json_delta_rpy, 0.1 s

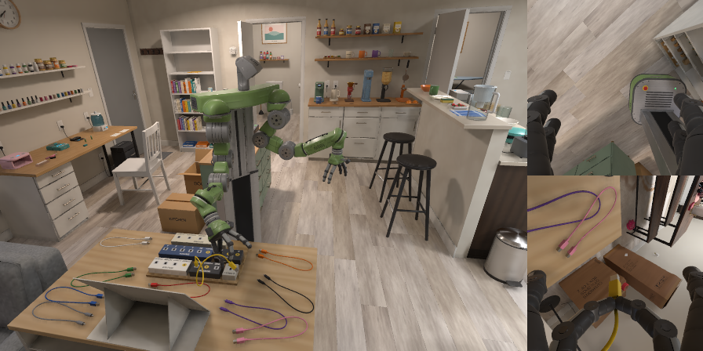R 595 -472 1051, 79 0 -62, 56 42 71, 126, tips 18 -84 142, 18 82 143, -18 6 143, -18 -7 142. L 363 385 1024, 0 0 -100, 0 -100 0, 126, tips 18 74 147, 18 -74 147, -18 -74 147, -18 74 147. Base. Camera 1344 -870 1775, -73 54 -43, 61 79 -4

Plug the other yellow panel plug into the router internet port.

{"right": {"position": {"x": -15.3, "y": -13.1, "z": 2.6}, "rotation": {"roll": -5.7, "pitch": 1.9, "yaw": 3.5}}}
